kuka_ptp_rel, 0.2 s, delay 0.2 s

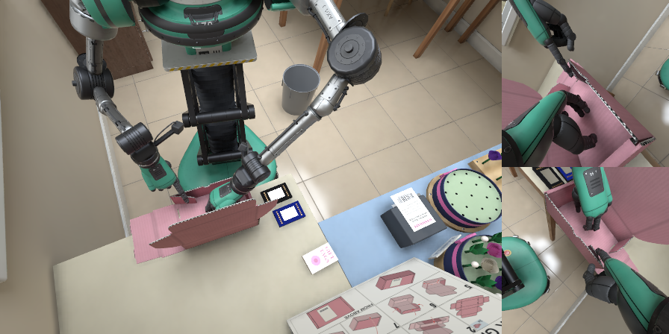R joints 6 29 -20 120 29 -102 8, 336 -183 840, -44 -19 -88, 80 36 -48, 0, tips 31 83 87, 26 148 91, 5 40 64, -10 38 58, -21 38 54. L joints 90 20 -129 87 90 -13 -26, 456 -18 781, 23 5 -97, -3 100 5, 42, tips 15 -19 124, 24 -76 126, 6 -75 125, -10 -40 66, -22 -39 59. Torso joints 309. Base. Camera 715 7 1605, -43 8 -90, 17 99 1

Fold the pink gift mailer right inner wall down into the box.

R: PTP_REL {A1 -9.20, A2 2.99, A3 9.77, A4 5.95, A5 1.55, A6 4.06, A7 2.68}
R: SET_index({index_x -2.0, index_y -0.9, index_z 1.4})
L: PTP_REL {A1 0.01, A2 0.06, A3 -0.01, A4 0.05, A5 0.01, A6 0.04, A7 -0.03}
L: GRIP(48.3)
